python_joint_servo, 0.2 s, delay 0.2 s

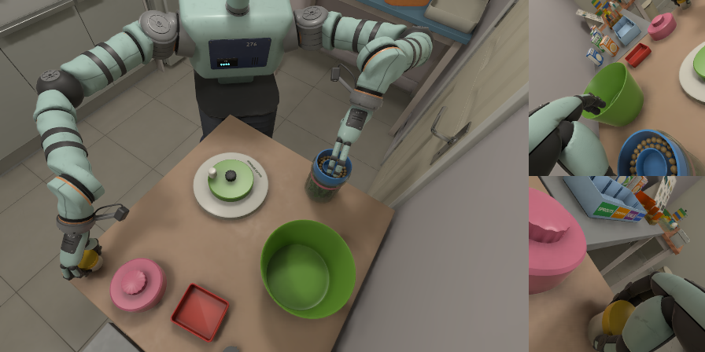R joints 84 70 -63 72 83 -81 80, 691 -415 26, 0 -1 -100, 86 -51 0, 30, tips 13 18 104, 19 58 105, 3 61 105. L joints 104 72 -59 102 116 -87 52, 572 167 187, 0 0 -100, -86 51 0, 81, tips 13 31 89, 18 -110 90, 3 -110 91. Torso joints 143. Base. Camera 900 -104 687, -49 16 -86, 18 98 8
right.servo_j([1.471, 1.222, -1.099, 1.258, 1.451, -1.417, 1.398])
right.gripper.move(0.030)
right.move_thumb(0.013, 0.018, 0.104)
right.move_index(0.019, 0.058, 0.105)
right.move_middle(0.003, 0.061, 0.105)
left.servo_j([1.809, 1.263, -1.025, 1.780, 2.022, -1.513, 0.904])
left.gripper.move(0.081)
left.move_thumb(0.013, 0.031, 0.089)
left.move_index(0.018, -0.110, 0.090)
left.move_middle(0.003, -0.110, 0.091)
torso.move(0.143)
base.move(0.000, 0.000, 0.000)

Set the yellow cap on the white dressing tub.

right.servo_j([1.477, 1.229, -1.106, 1.259, 1.469, -1.415, 1.383])
right.gripper.move(0.035)
right.move_thumb(0.013, 0.015, 0.104)
right.move_index(0.019, 0.061, 0.105)
right.move_middle(0.003, 0.064, 0.105)
left.servo_j([1.810, 1.268, -1.024, 1.788, 2.023, -1.513, 0.908])
left.move_middle(0.003, -0.111, 0.091)
